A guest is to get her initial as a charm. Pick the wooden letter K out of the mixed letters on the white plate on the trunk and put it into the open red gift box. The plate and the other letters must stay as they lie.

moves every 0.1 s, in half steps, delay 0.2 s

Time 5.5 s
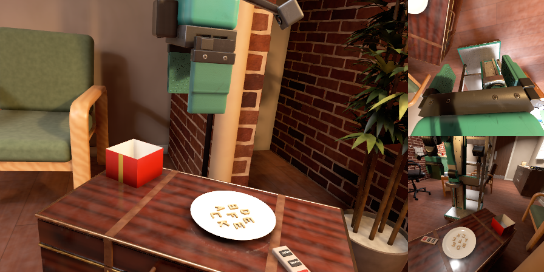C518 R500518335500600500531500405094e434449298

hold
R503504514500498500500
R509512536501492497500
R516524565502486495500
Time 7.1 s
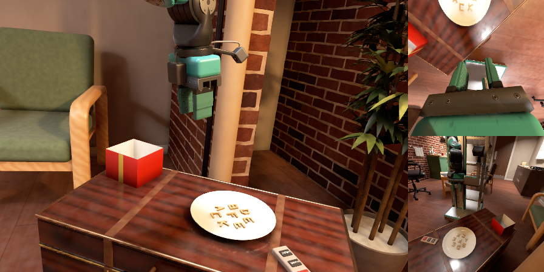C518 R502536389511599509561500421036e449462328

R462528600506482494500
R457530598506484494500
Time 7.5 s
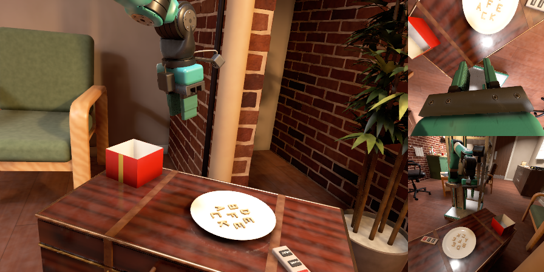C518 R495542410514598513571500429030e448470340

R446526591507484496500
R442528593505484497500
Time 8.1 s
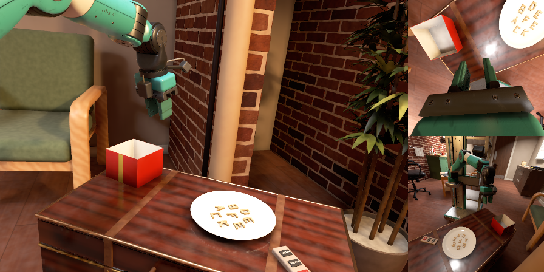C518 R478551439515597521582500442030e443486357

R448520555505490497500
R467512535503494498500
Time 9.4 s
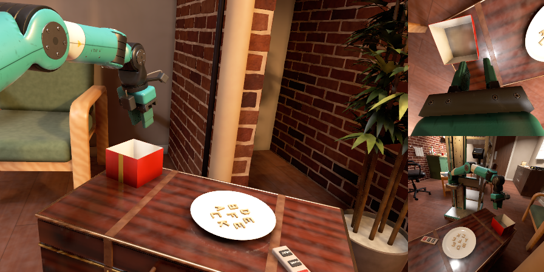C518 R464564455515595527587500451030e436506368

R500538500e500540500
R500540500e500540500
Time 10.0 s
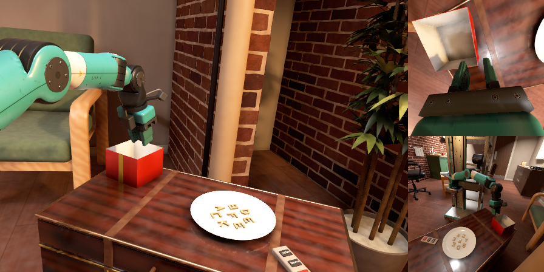C518 R464577455515595527587500451030e436518368

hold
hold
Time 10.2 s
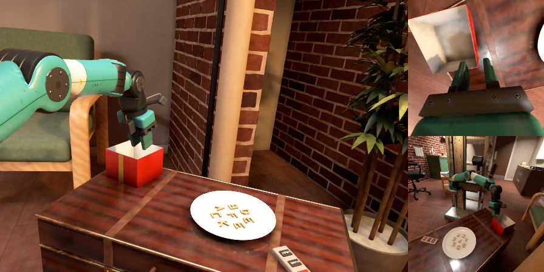C518 R464580455515595527587500451030e436522368

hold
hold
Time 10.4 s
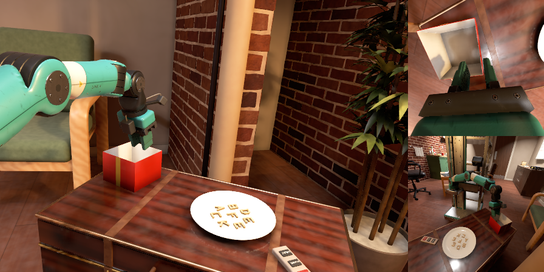C518 R464579455515595527587500451030e436523367

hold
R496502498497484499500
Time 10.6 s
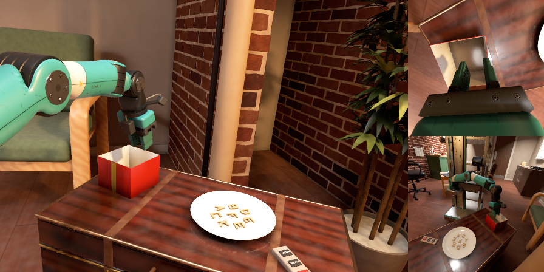C518 R464579455515595527587500451030e436523367

R491504496495468498500
R489506493492460498500
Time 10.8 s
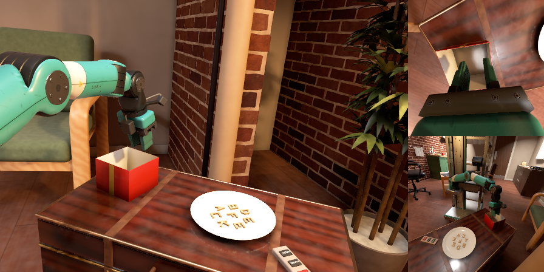C518 R464579455515595527588500452030e436523367

R489506493491460496500
R489506493492460498500
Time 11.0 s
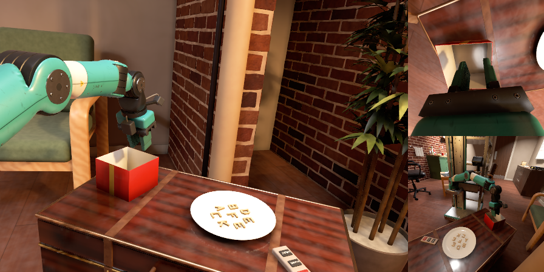C518 R463580455512596526593498464030e436523367

R489506493492460498500
R491506492490460499500
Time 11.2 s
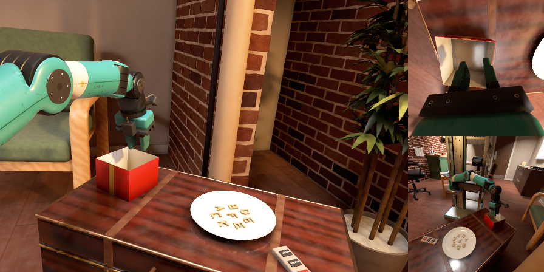C518 R462580454510596525597496478030e437523367

R489506493492460498500
R489506493492462498500
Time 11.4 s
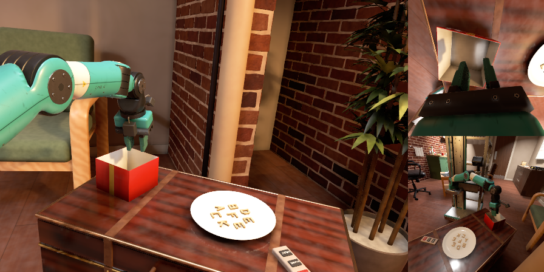C518 R461581453507597523600495492030e437523367

R487504493492462498500
R487506493492460498500
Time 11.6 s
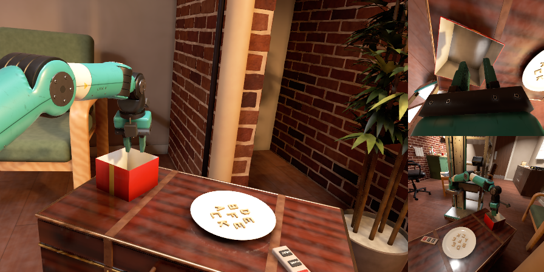C518 R460582452504598521600494506030e438524367

R489506493492460498500
R489506493492460498500
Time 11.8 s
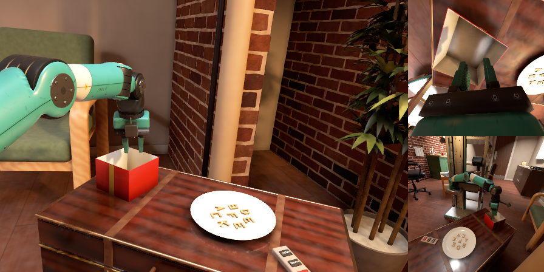C518 R458582452503598518598494520030e438524367

R490506494492462498500
R489506493489462497500
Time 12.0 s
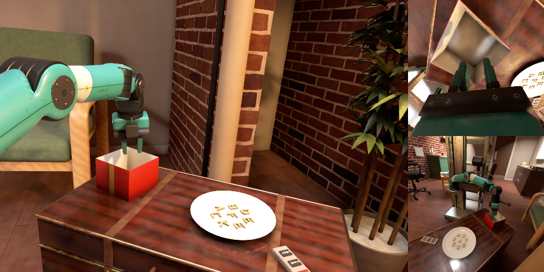C518 R457583451501599517595493531030e438525368

R489506493489460497500
R489506493492460498500
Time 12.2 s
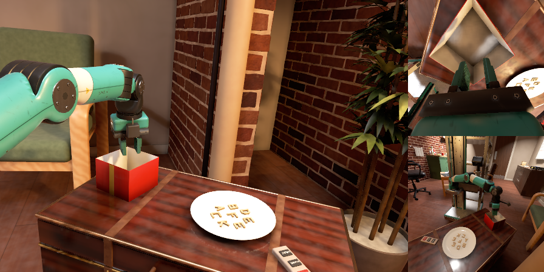C518 R456583450500599513588494547030e438526368

R491506492492460498500
R491506492492462498500
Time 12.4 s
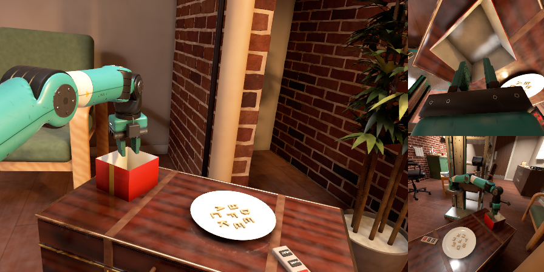C518 R455584450500600510583495556030e438529369

R491506492492460498500
R491506492492460498500
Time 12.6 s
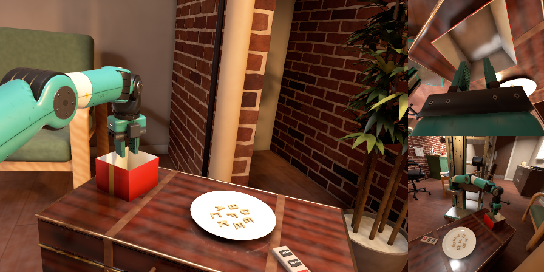C518 R454584449499600506571496570030e438530369

R489508493492464498500
R493526495495478498500
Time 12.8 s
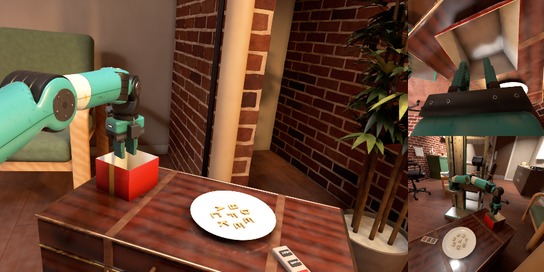C518 R453585448499600503561498580030e437531370

R497542499
R502542499
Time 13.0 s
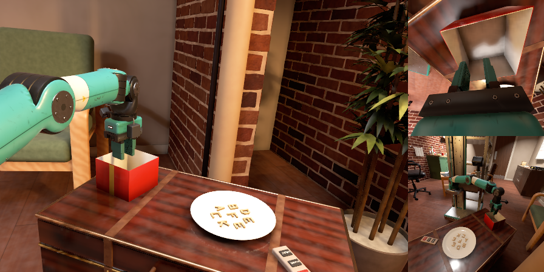C518 R452586447500600501550500586030e436532371

R500530500500500500500
R500516500
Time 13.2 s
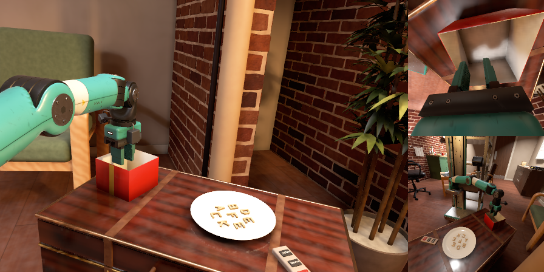C518 R452591447500600500549500587030e436533371

R500512500
hold
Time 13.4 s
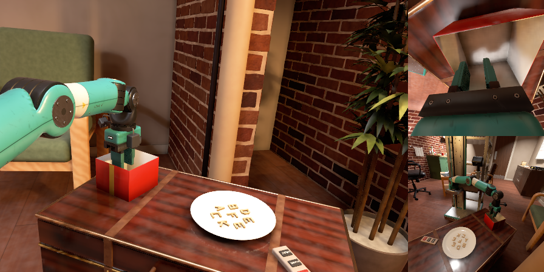C518 R452594447500600500549500587030e436534371

hold
hold
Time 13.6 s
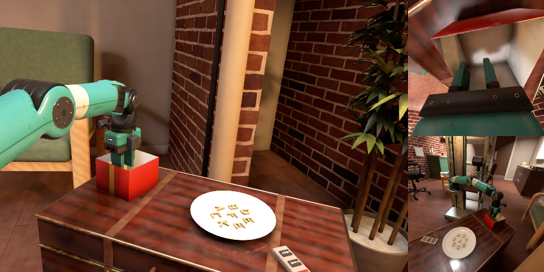C518 R452595447500600500549500587030e436534371

R500500500500500500470
hold
hold
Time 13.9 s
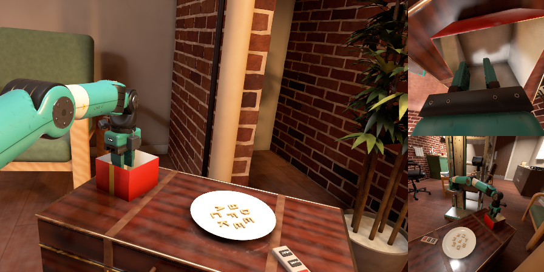C518 R452595447500600500549500587030e436534371

hold
hold
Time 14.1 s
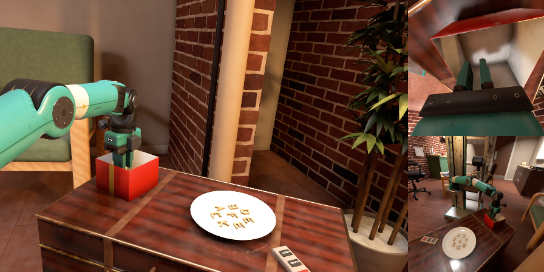C518 R452595447500600500549500587017e436534371

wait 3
R500480500500500500530
R502460499
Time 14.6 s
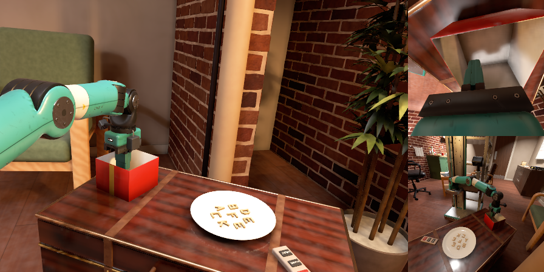C518 R452595447500600500549500587000e436534371

R515448494500496500500
R532454484500490500500
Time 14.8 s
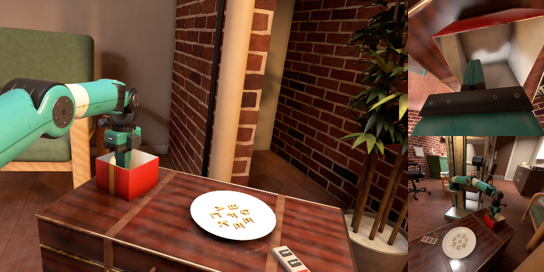C518 R452594447500600500549500587000e436534371

R562468472500482500500
R583484460500474500500
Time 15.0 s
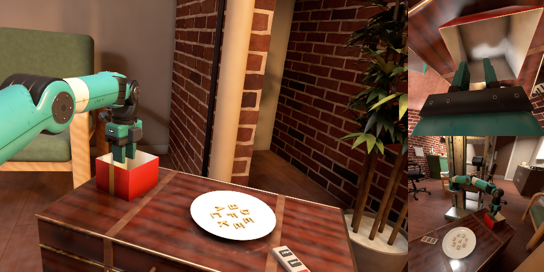C518 R454587446500600500548500588030e436532371

R598496454500470500500
R601496452499470498500
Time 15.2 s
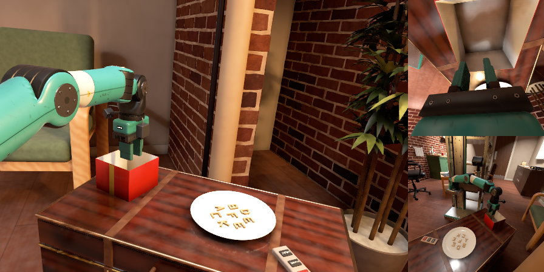C518 R461584443500600500541500591030e439528369

R598498454499470498500
R598500454500470500500
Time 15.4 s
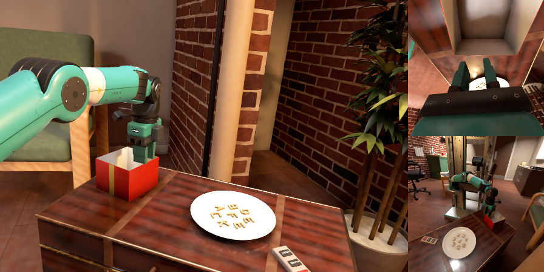C518 R471584438500600500531500595030e444525366

R600500453500472500500
R600500453500472500500
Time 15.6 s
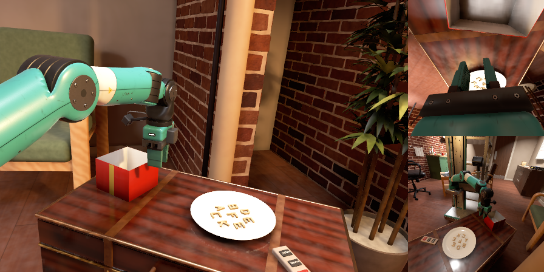C518 R481584433500600500520500598030e449523363

R600502453499470498500
R599506451499470498500
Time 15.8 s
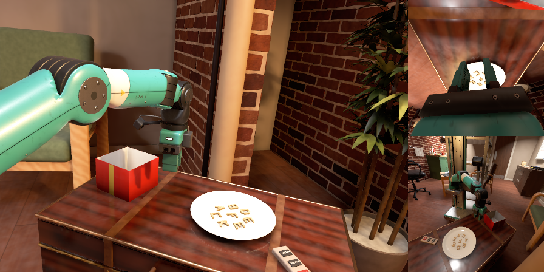C518 R491584429500600500510500599030e454523361

R598514454500470500500
R598524454500470500500
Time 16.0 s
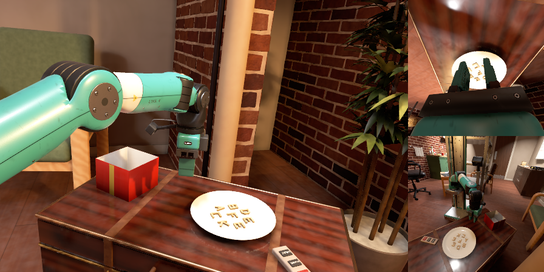C518 R499584425500600500502500600030e459524358

R590542456500470500500
R578556463499472498500
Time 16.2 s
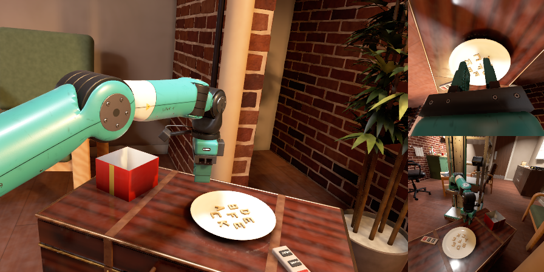C518 R511585419500600500489500599030e464527356

R554560474499478498500
R529556486500486500500
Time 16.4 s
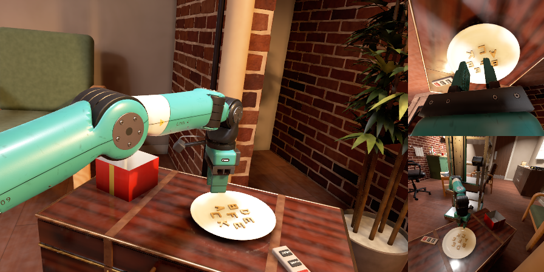C518 R520590414500600500478500598030e470533355

R513540495
R506526499500498500500
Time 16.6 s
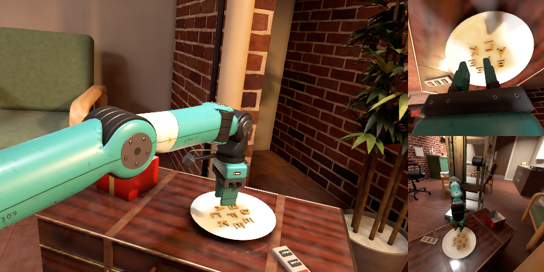C518 R525596412500600500471500596030e473540354

R501510502
hold
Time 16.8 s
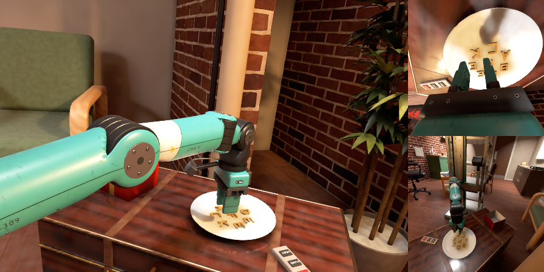C518 R526600412500600500470500595030e475543354

hold
hold
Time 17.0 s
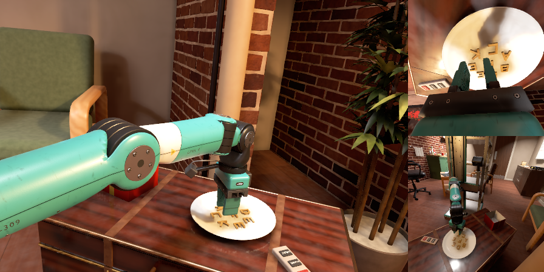C518 R526601412500600500469500595030e475544354

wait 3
R501518497
R501534497
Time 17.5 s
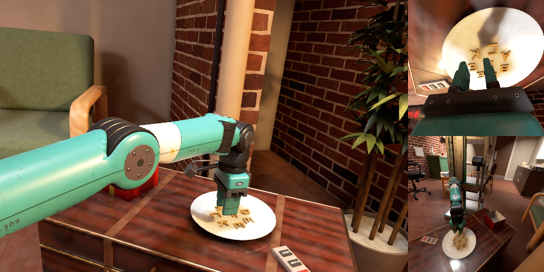C518 R526601412500600500470500595030e475544354

R501542497
R500534500502500499500
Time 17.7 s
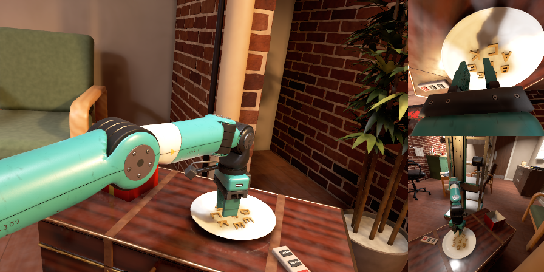C518 R526603411500600500470500595030e475544354

R499528498
R500520500
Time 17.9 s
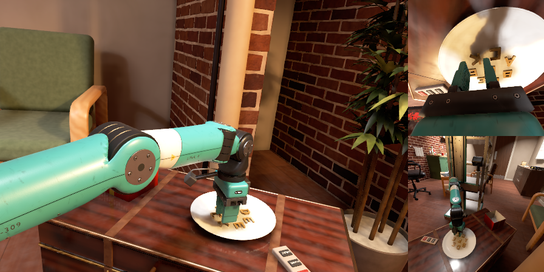C518 R527607411500600500470500595030e475546354

R500512500
R500508500
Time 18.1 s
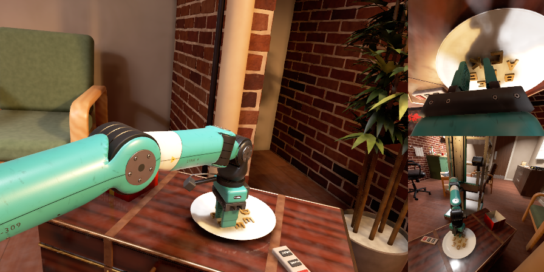C518 R526610411500600500470500595030e475546354

hold
R500502500
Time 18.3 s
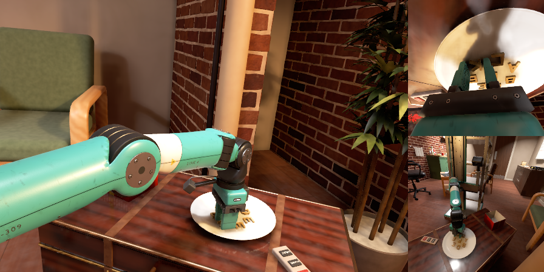C518 R526611411500600500470500595030e475547354

hold
R500500500500500500497
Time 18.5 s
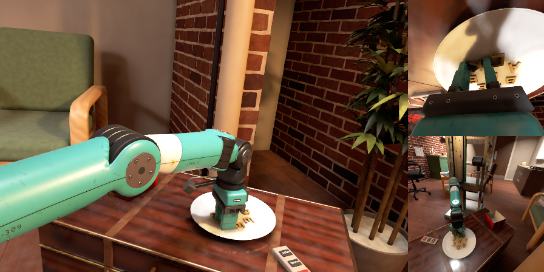C518 R526612411500600500470500595030e475547354

R500500500500500500496
hold
R500500500500500500497
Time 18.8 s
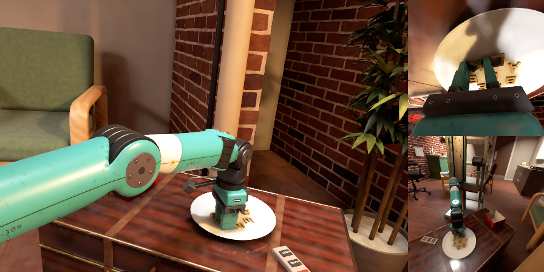C518 R526612411500600500470500595028e475547354

hold
R500500500500500500497
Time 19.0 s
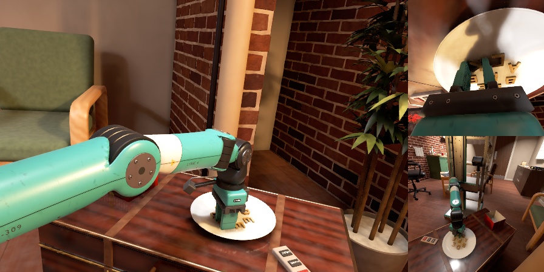C518 R526612411500600500470500595026e475547354

hold
hold
hold
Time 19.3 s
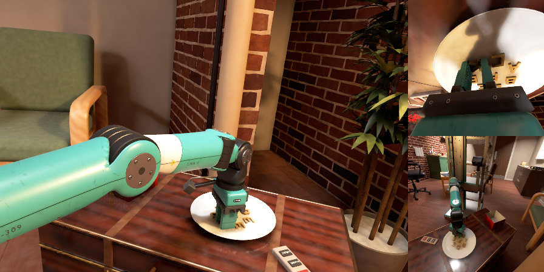C518 R527612411500600500470500595022e475547354

hold
R500486500
R500470500
R497448502500506500500
R491434505501512502500
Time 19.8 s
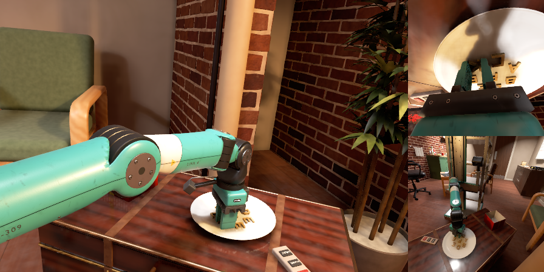C518 R526611411500600500470500595022e475547354

R478418515503520501500
R463414523503526501500
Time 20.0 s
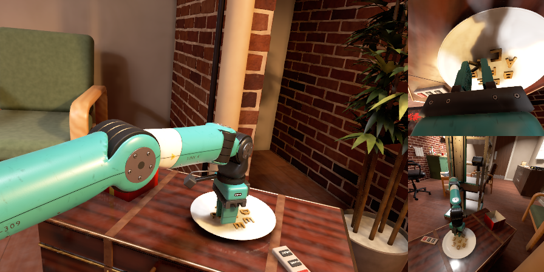C518 R526606411500600500471500596022e475544354

R440422536503530501500
R425440542504530502500
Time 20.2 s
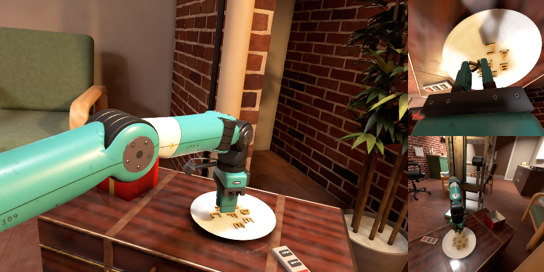C518 R525598412500600501477499597022e474539353

R416458550504530502500
R410470553504530500500
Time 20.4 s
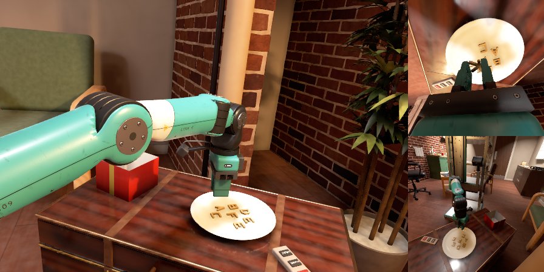C518 R519590416500600502488498599022e471533354

R408484557504530500500
R407492555504528502500
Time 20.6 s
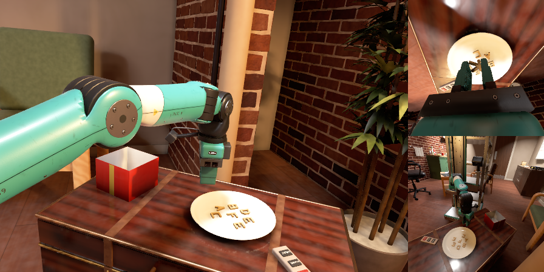C518 R511585421500600504499496600022e466528355

R405498556504528502500
R407500555503530501500
